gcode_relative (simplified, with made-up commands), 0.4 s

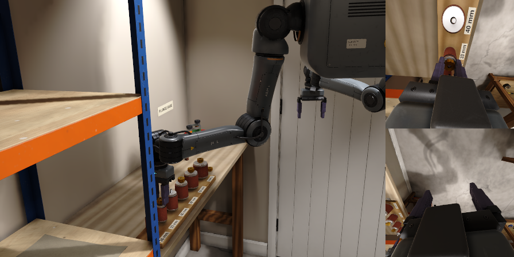R 535 9 255, 0 0 -100, 0 -100 0, 94. L -32 616 107, 0 0 -100, -36 -93 0, 27. Base. Camera -1108 374 668, 96 11 -27, 10 -99 -4

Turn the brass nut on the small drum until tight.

T2 G91 G1 X0.1 Y0.6 Z-0.1 A0.0 B0.0 C-47.0 S14.5
